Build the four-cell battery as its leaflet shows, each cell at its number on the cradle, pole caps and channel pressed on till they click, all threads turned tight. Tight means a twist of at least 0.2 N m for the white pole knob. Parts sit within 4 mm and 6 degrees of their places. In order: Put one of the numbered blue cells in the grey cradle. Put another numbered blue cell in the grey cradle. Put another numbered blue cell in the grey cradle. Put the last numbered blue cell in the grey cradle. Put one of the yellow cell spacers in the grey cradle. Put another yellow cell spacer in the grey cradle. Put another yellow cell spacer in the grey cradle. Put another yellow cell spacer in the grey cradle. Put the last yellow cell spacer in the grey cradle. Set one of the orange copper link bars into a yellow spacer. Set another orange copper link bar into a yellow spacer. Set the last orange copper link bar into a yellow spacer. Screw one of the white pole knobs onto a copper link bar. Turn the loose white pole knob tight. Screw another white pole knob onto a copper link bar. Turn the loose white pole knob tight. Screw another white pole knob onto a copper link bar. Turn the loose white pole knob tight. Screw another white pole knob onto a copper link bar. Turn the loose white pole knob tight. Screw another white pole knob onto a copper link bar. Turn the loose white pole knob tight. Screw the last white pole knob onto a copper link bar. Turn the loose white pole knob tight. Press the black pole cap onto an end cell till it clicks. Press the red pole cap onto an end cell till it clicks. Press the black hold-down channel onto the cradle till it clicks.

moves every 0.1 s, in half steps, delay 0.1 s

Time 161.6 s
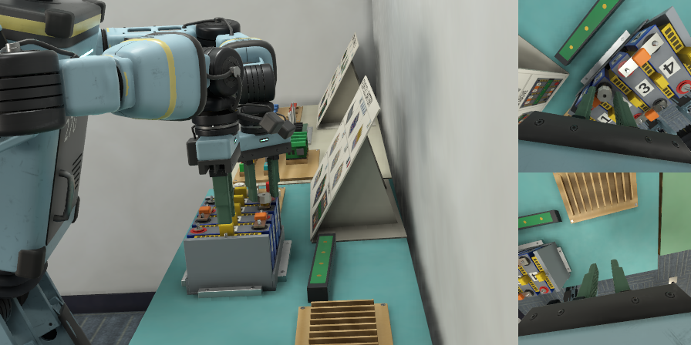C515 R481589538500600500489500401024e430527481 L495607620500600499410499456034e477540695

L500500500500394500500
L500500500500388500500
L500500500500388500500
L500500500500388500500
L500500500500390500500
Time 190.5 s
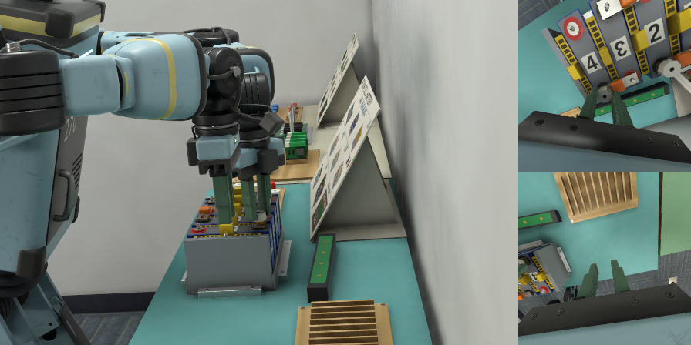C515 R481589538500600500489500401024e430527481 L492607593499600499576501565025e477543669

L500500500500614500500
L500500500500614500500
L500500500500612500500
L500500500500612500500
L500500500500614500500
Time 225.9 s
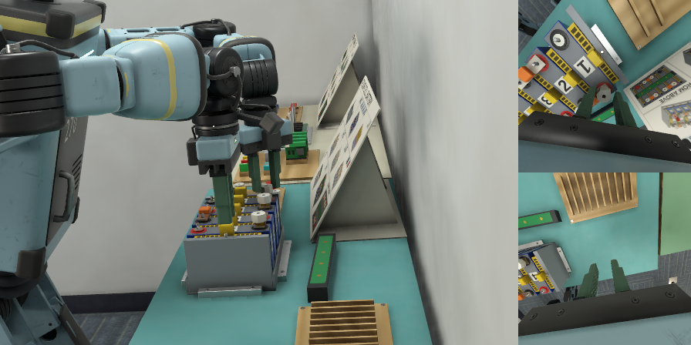C515 R481589538500600500489500401024e430527481 L496607634500600499579501561033e474542708

L500500500500388500500
L500500500500386500500
L500500500500386500500
L500500500500386500500e500500500
L500502500500388500500
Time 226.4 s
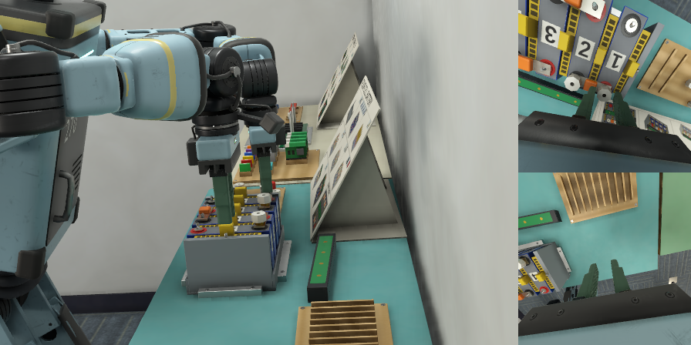C515 R481589538500600500489500401024e430527481 L496607634500600499486501599033e474543708

L500500500500388500500
L498500499499388502500
L500500500499394502487
L500500500500428500500
L500500500502464501500
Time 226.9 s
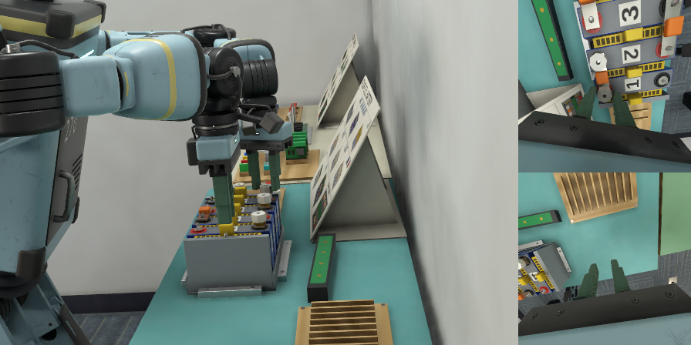C515 R481589538500600500489500401024e430527481 L496607634500600499408500539025e474545708

L500500500502488501500
L500500500500496500494
hold
hold
L500500500500548500500e500490500
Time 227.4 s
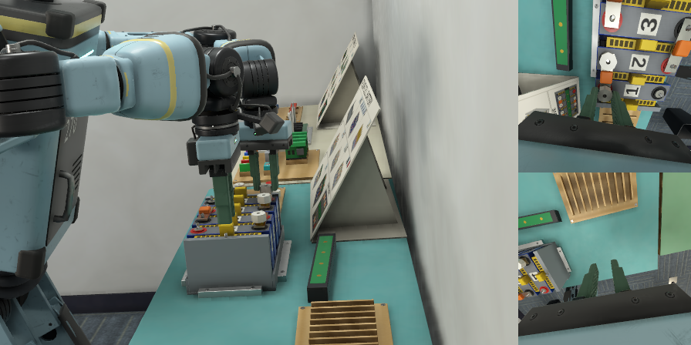C515 R481589538500600500489500401024e430527481 L496607634499600499403500523025e474545708

L500500500500594500500
L500500500500612500500
L500500500500612500500
L500500500500614500500
L499500502500612500500
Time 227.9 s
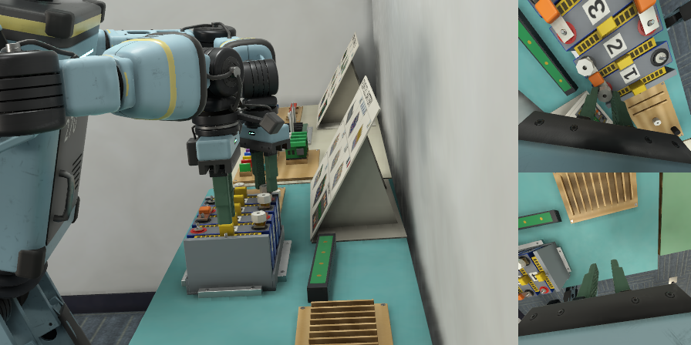C515 R481589538500600500489500401024e430527481 L496607634499600499445500584025e474543708

L499500502500614500500e501490503
L499500502500612500500
L499500502500612500500
L499500502500614500500
L499500502500612500500
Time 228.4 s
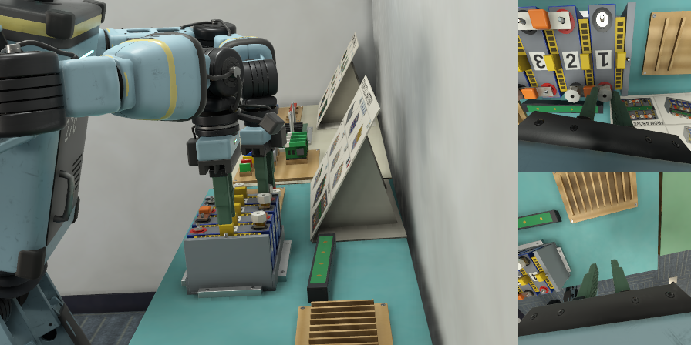C515 R481589537500600500489500401024e430527481 L496607634500600500545500589025e474542708

L499500502499614502500e499490502
L501500503499614502500
L501500503500612500500
L501500503500612500500
L501500503500612500500
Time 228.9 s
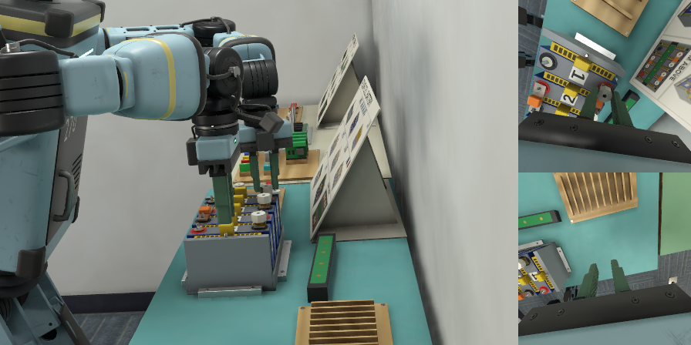C515 R481589537500600500489500401024e430527481 L496607634500600499600500506025e474540708

L501500503500612500500
L501500503500612500500
L501500503500614500500e502492501
L501500503500614500500
L501500503500614500500
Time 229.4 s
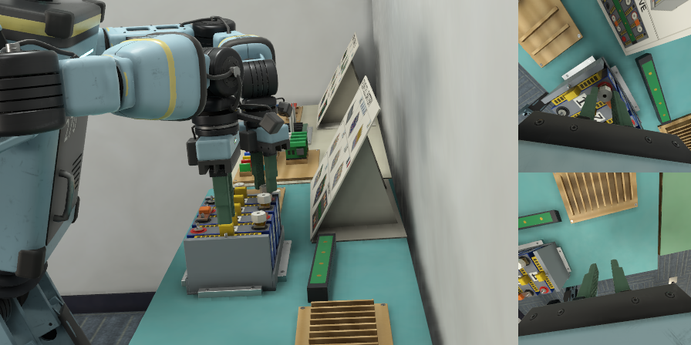C515 R481589538500600500489500401024e430527481 L496607634499600499555500417025e474540708

L501500503500614500500
L502500501500612500500
L502500501500612500500e500492500
L502500501498612499500
L502500501498606499500
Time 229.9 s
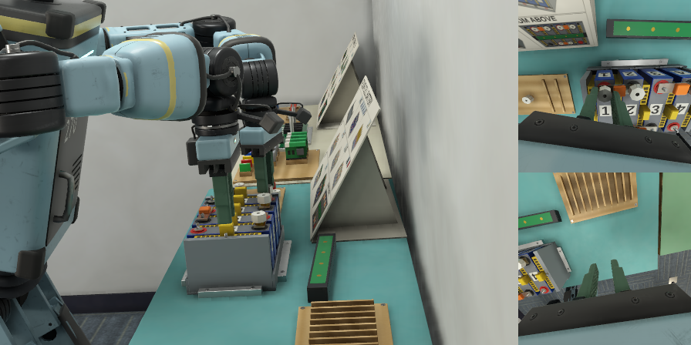C515 R481589538500600500489500401024e430527481 L496607634499600500455499411025e475539707

L502500501500572500500
L502500501500536500510
L502500501500518500508
L500500500500506500500
L498500499500462500500
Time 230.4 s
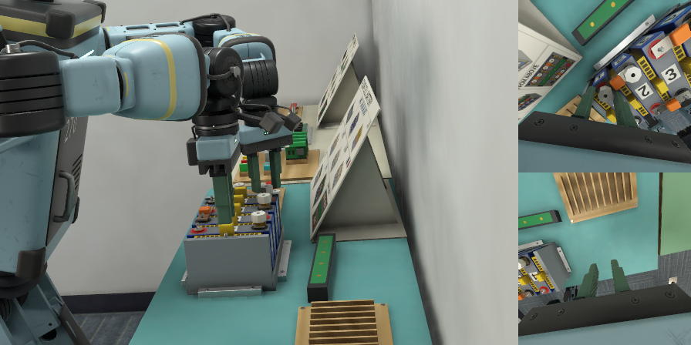C515 R481589538500600500489500401024e430527481 L496607634500600499414499450034e475538708

L498500499500416500500
L500500500500392500500e500498500
L500500500500386500500
L500500500500386500500
L500502500500388500500
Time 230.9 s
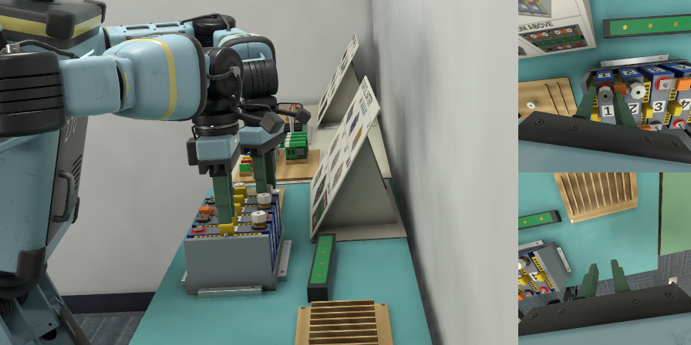C515 R481589538500600500489500401024e430527481 L496607634500600499468499405033e475538708

L500500500500388500500
L500500500500386500500
L500500500500388500500e500498500
L500500500500386500500
L500500500500388500500
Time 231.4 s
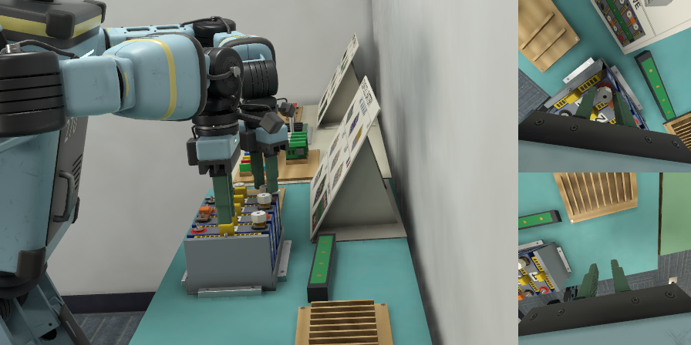C515 R481589538500600500489500401024e430527481 L496607634500600499566500425033e475540708

L500500500500388500500
L500500500500388500500
L500500500500388500500e499500502
L500500500500386500500
L500500500500386500500
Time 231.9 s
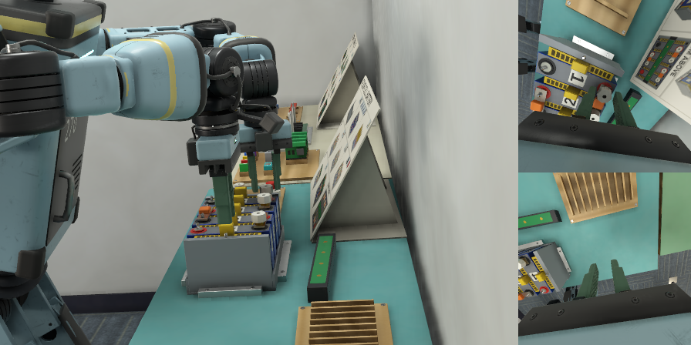C515 R481589538500600500489500401024e430527481 L496607634500600499598501519033e474541708

L500502500500386500500
L500500500500388500500
L500498500500388500500e500500500
L500500500500386500500
L500500500500388500500
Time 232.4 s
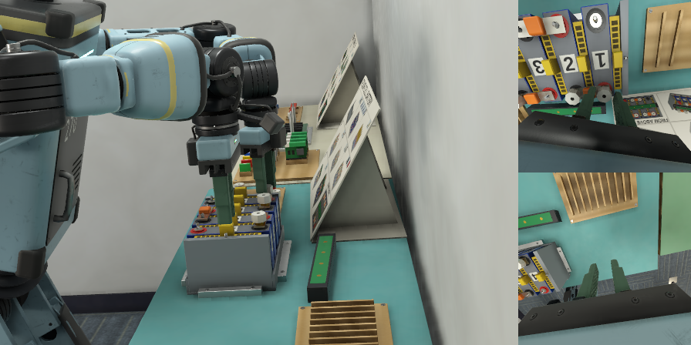C515 R481589538500600500489500401024e430527481 L496607634500600499533501595033e474542708

L500500500500388500500
L500500500502386501500
L500502500502386501500e500502500
L500500500500388500500
L500498500500394500487
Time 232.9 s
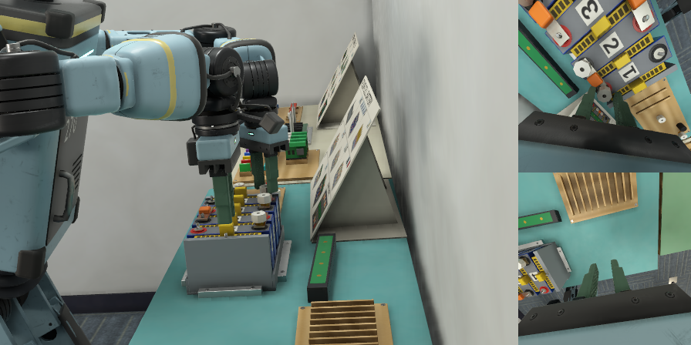C515 R481589538500600500489500401024e430527481 L496607634499600500434500576033e474544708

L500500500500428500500
L500500500500464500500
hold
hold
L500500500500500500496
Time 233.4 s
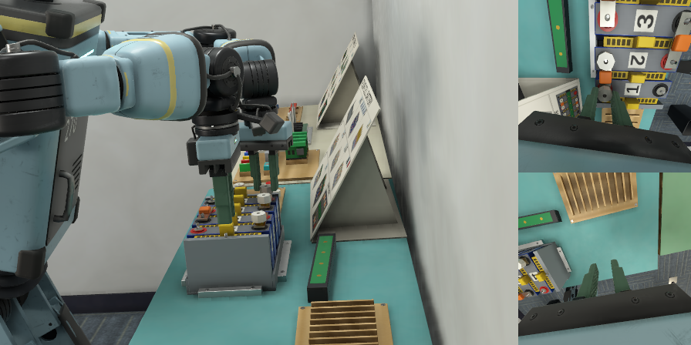C515 R481589538500600500489500401024e430527481 L496607634500600499404500529024e474545708

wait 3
L500500500500546500500
L500500500500594500500
L500500500500612500500e501488498
L500500500500612500500
L500500500500612500500
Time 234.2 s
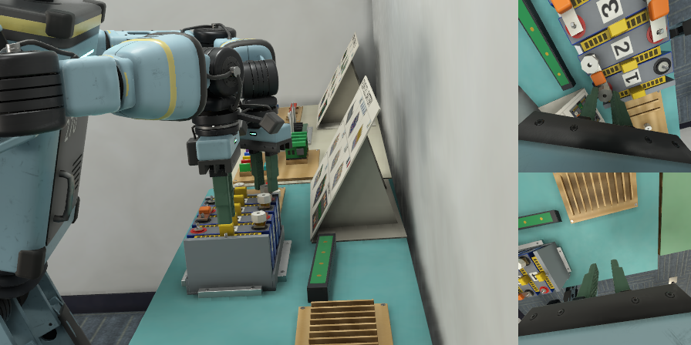C515 R481589538500600500489500401024e430527481 L496607634500600499433500574024e474543708

L499500502500612500500
L499500502500614500500
L499500502500614500500
L499500502500614500500e502490501
L499500502500612500500
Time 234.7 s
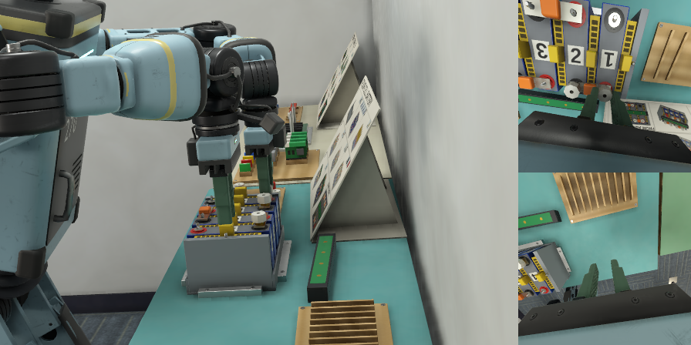C515 R481589537500600500489500401024e430527481 L496607634500600499531501595024e474542708

L499500502500612500500
L499500502500614500500
L501500503500612500500
L501500503500612500500
L501500503500612500500e499490502
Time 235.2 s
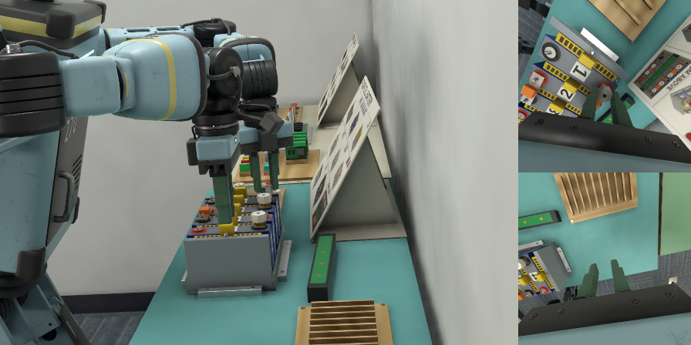C515 R481589537500600500489500401024e430527481 L496607634500600499598500521024e475541708

L501500503500612500500
L501500503500614500500
L501500503500614500500
L502500504500612500500
L502500504500612500500
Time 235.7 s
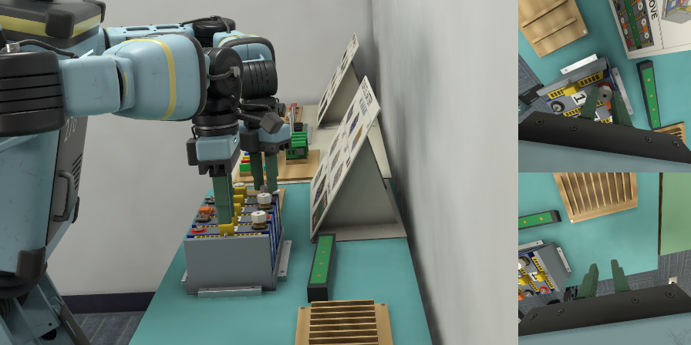C515 R481589538500600500489500401024e430527481 L496607634500600499567499426024e474540708

L502500504500612500500
L503500502501612498500e501490498
L503500502501612498500
L502500501501614498500
L502500501500612500500
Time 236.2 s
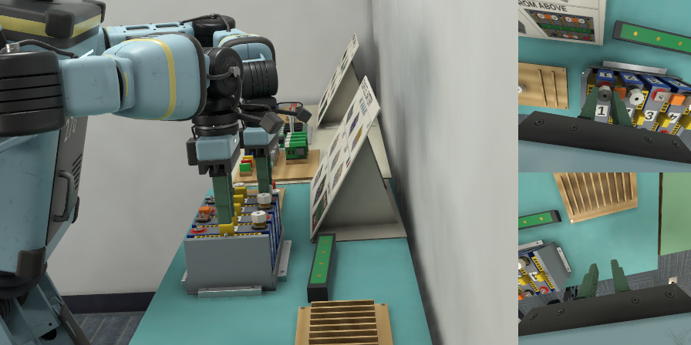C515 R481589538500600500489500401024e430527481 L496607634499600499470499405024e475539708

L502500501500606500500
L502500501500574500500
L502500501498536499510
L502500501498518499500
L502500501500506500500
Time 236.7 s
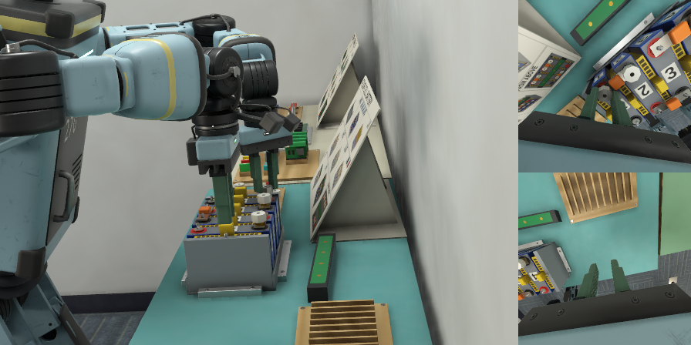C515 R481589538500600500489500401024e430527481 L496607634499600499413499452024e475539708

L500500500500462500500
L498500499500416500500e501496498
L498500499500394500500
L500500500500390500500
L500500500500388500500
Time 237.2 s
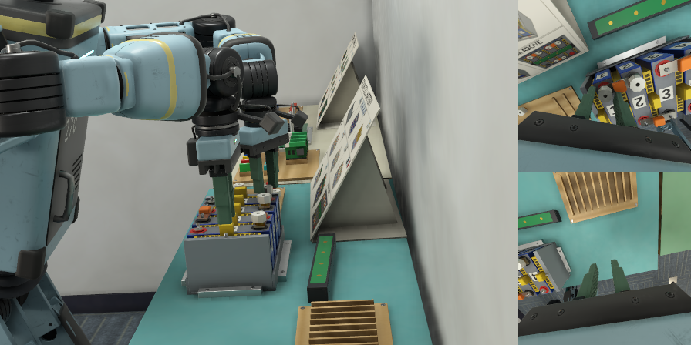C515 R481589538500600500489500401024e430527481 L496607634500600499444499417034e475538708

L500500500500388500500
L500500500500390500500e501500498
L500500500500388500500
L500500500500388500500
L500500500499388502500
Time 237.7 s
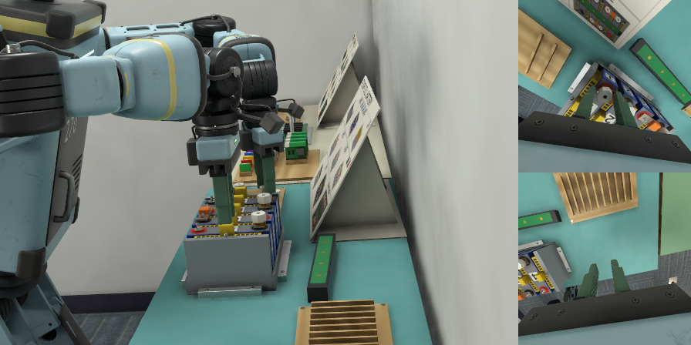C515 R481589538500600500489500401024e430527481 L496607634500600499542499409034e475539708

L500500500499390502500
L500500500500390500500e498498499
L500500500500388500500
L500500500500388500500
L499504502502388501500
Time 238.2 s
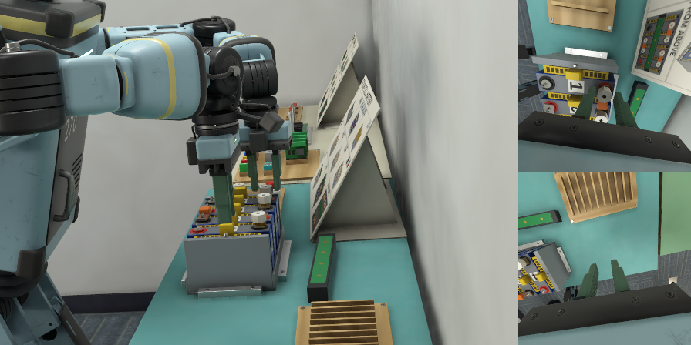C515 R481589538500600500489500401024e430527481 L496607634500600499599500490034e474540708

L500500500500388500500
L501500498500388500500e500500500
L500500500500390500500
L500498500500390500500
L500500500500388500500
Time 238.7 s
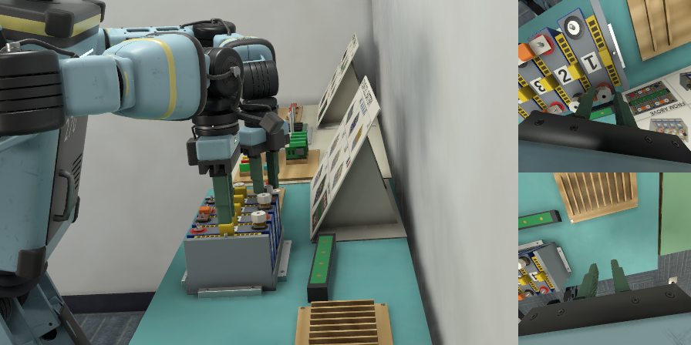C515 R481589538500600500489500401024e430527481 L496607634500600499560501580034e474541708

L500500500502390501500
L500500500502390501500
L500500500500390500500e500500500
L500500500500394500480
L500500500500428500500
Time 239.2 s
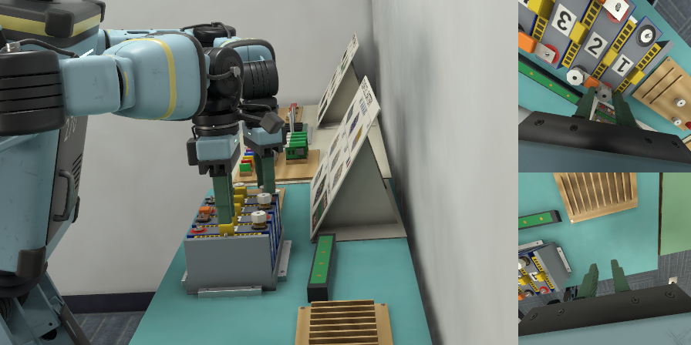C515 R481589538500600500489500401024e430527481 L496607634499600499462501592034e474543708

L500502500500464500500
hold
hold
hold
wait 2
L500502500500540500500
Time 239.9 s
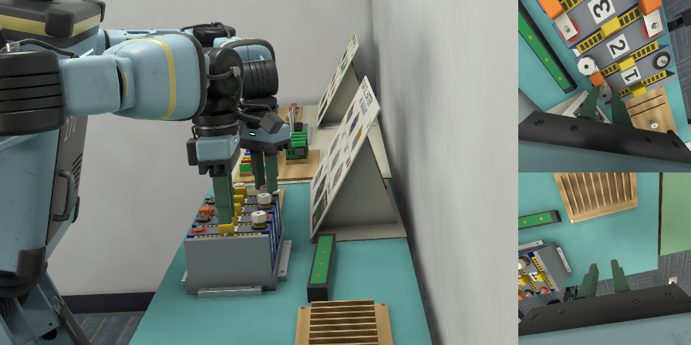C515 R481589538500600500489500401024e430527481 L496607634500600499433501574024e474543708

L500502500500582500500
L499502502500600500500
L499502502500600500500
L499502502500600500500
L499502502500600500500e503490499
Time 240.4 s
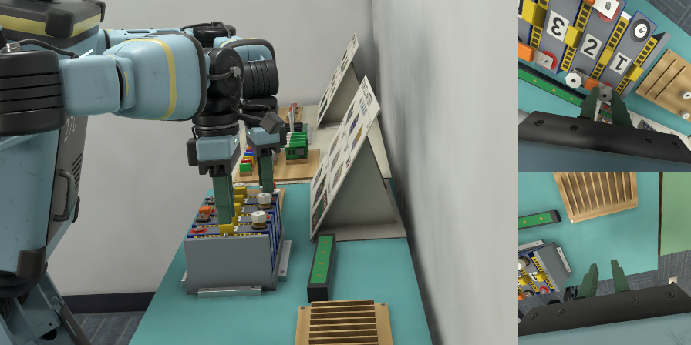C515 R481590537500600500489500401024e430527481 L496607634499600499491501600024e474543708

L499502502500600500500
L499502502500600500500
L499502502500600500500
L499502502500600500500
L501502503500598500500
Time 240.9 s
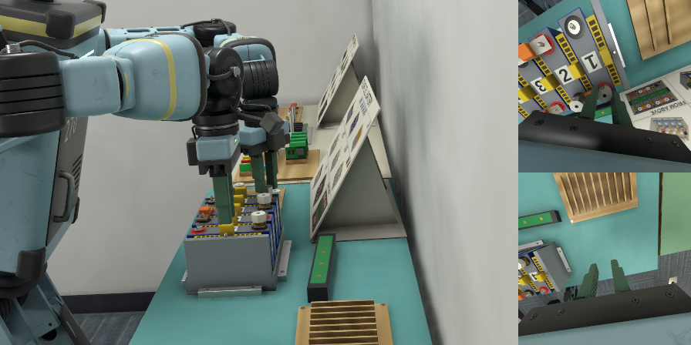C515 R481589537500600500489500401024e430527481 L496607634499600499574501567024e474541708

L501502503500598500500
L501502503500598500500e499492502
L501502503500600500500
L501502503500600500500
L501502503500598500500
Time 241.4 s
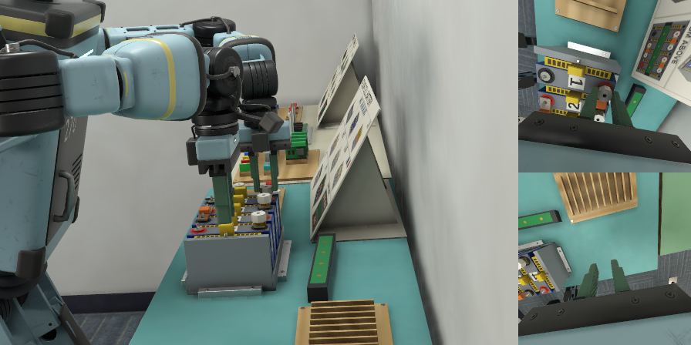C515 R481589537500600500489500401024e430527481 L496607634500600499598500482024e474540708

L501502503500580500500
L501502503500562500500
L502502504500552500500
L502502504500550500500
L502502504500550500500
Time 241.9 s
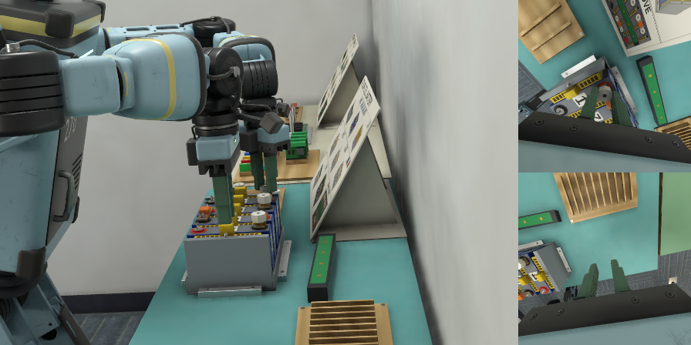C515 R481589537500600500489500401024e430527481 L496607634499600499564500423024e474540708

L502502504501550498500
L502502504501550498500e501492498
L502502501500550500500
L502502501500552500500
L501502503500552500500
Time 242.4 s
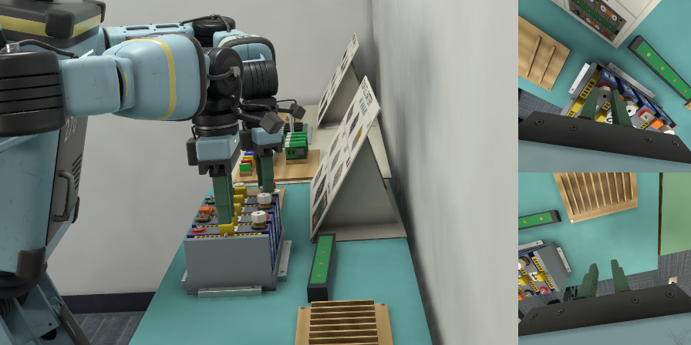C515 R481589538500600500489500401024e430527481 L496607634499600499523499403023e474539708

L501502503500550500500
L501502503501550498500
L499502502501552498500
L499502502500550500500
L499502502502538501500
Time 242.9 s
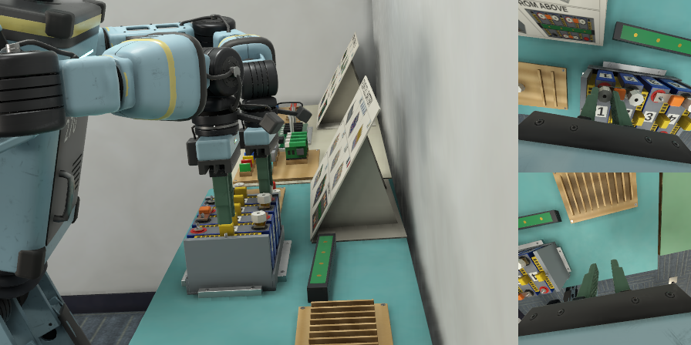C515 R481589537500600500489500401024e430527481 L496607634500600499477499403023e474539708

L501502503500526500500
L500500500500498500500
hold
hold
hold
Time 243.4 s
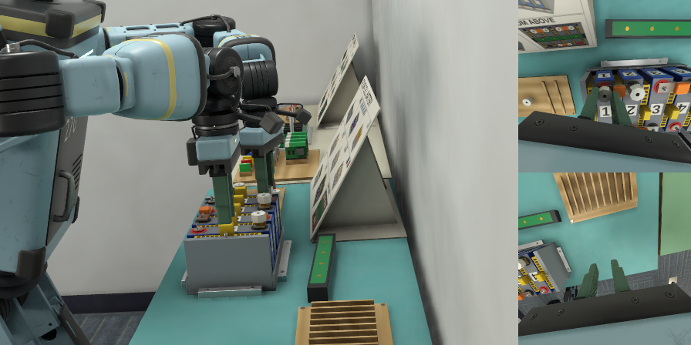C515 R481589538500600500489500401024e430527481 L496607634500600499463499407023e475539708

hold
L500498500500498500513
hold
L500496500
L499494502500498500500
L499476509500494500500
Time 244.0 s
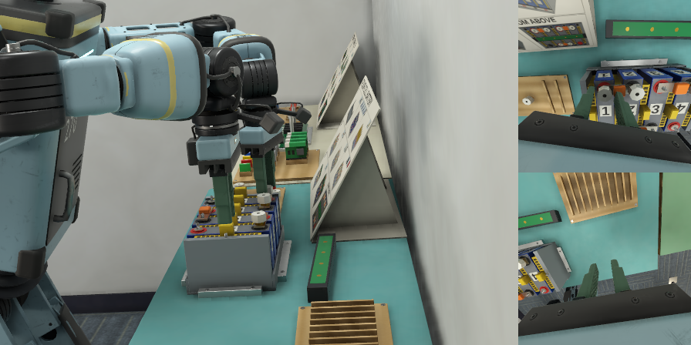C515 R481589538500600500489500401024e430527481 L496607634500600499464499407036e475539708

L496460521500486500500
L491466556500464500500
L486484588500444500500
L483502604500434500500
L483514604500432500503
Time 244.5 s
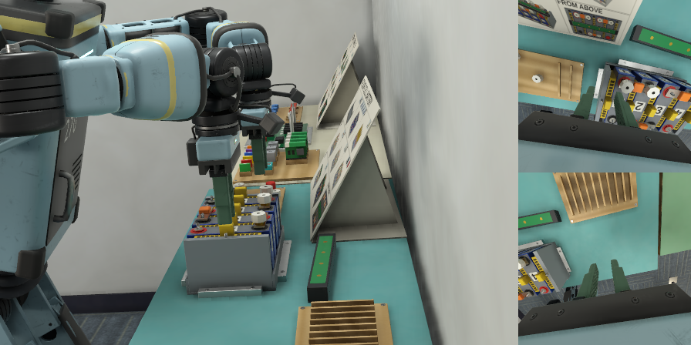C515 R481589537500600500489500401024e430527481 L494600648500600499494499400036e470535719

L483524604499432502500e443506585
L484528603501434503500
L484530603502434501500
L482532606500432500500
L483530604500434500500
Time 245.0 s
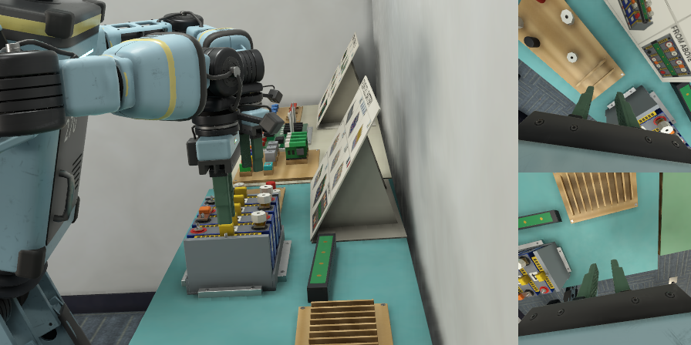C515 R481589538500600500489500401024e430527481 L489607676500600499555499416039e454538741

L483530604502434501500
L484530603502434501500
L484530605500432500500e425500545
L485528604500432500500
L483528604500434500500
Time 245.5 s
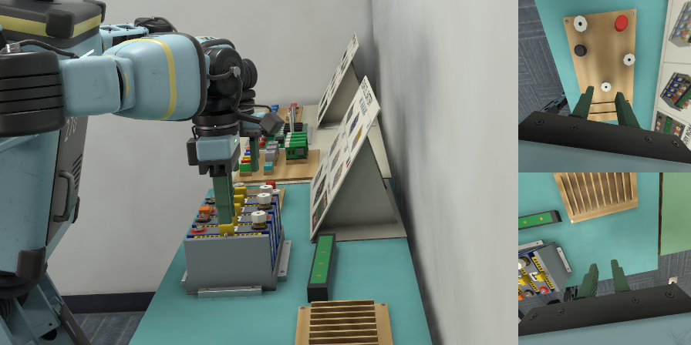C515 R481590538500600500489500401024e430527481 L485615704500600499594500465039e434540757

L482528602500436500500
L484530598500436500500
L488528580500448500500
L491524556500464500500
L494520532500480500500
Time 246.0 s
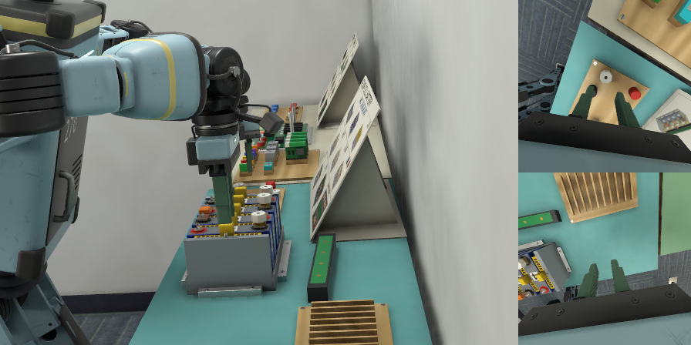C515 R481589538500600500489500401024e430527481 L481623729500600499598500519039e417541763

L499518513502492501500
L501512503
L500508500
hold
L500502500500500500500
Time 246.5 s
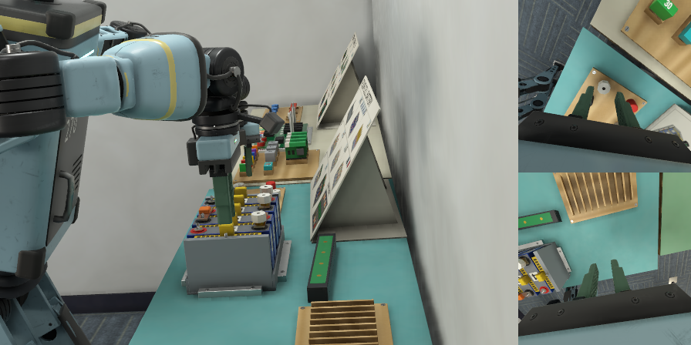C515 R481589538500600500489500401024e430527481 L480626732500600499597500525039e416542763

L500502500
hold
hold
hold
L498514499
L497528501501502498500
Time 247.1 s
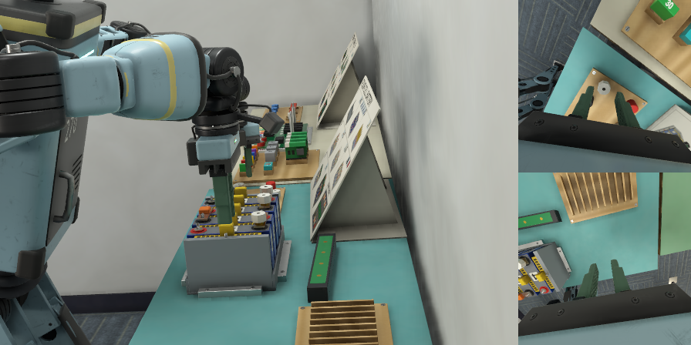C515 R481589538500600500489500401024e430527481 L480627732500600499597500525039e416542763

L497528501
L498518499500502500500
L500510500
hold
L500502500
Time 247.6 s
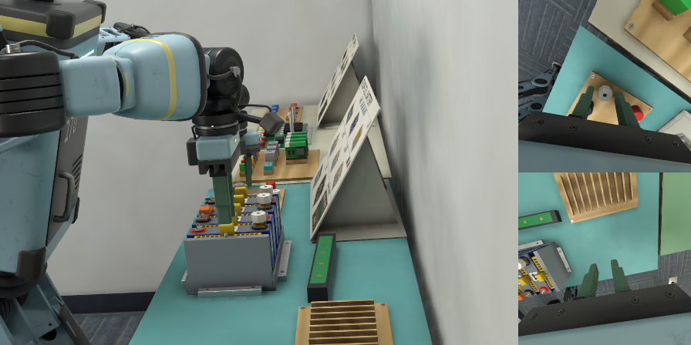C515 R481589538500600500489500401024e430527481 L480632732500600499597500524039e417543763

L500502500500500500479
hold
hold
hold
L500496500
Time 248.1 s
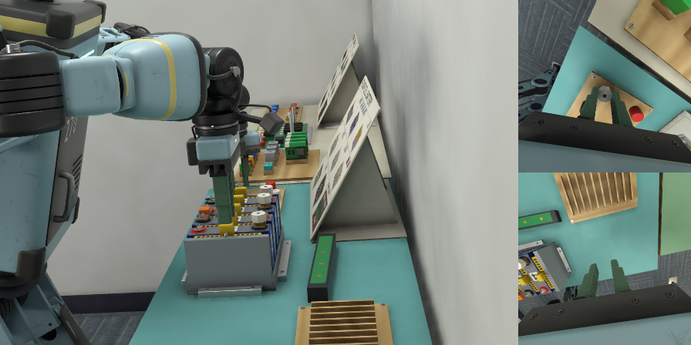C515 R481589538500600500489500401024e430527481 L480633732500600499597500524023e417543763

L500476496500498500494
L501454487500492500500
L504444460500474500500
L508444430500456500500e526488492
L512454409500446500500e546490486
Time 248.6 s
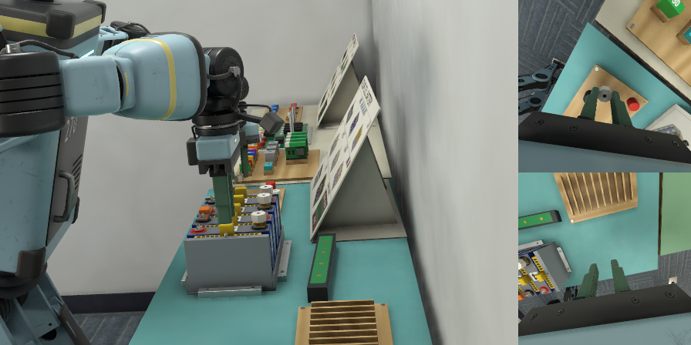C515 R481589538500600500489500401024e430527481 L480624728501600499595500532023e416542763

L511464401500440500500
L509474398501436503500
L511470399500436500500
L511470399500436500500
L511470399500436500500e574496456
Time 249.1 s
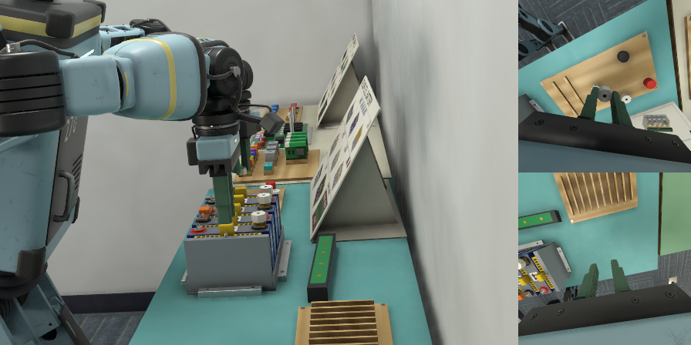C515 R481589538500600500489500401024e430527481 L483614702500600500564500577023e432541757

L512472397500436500500e576494448
L511472399500436500500e575496443
L511472399500436500500e573498439
L512470400498436499500e570496433
L512470397498436499500e567492426
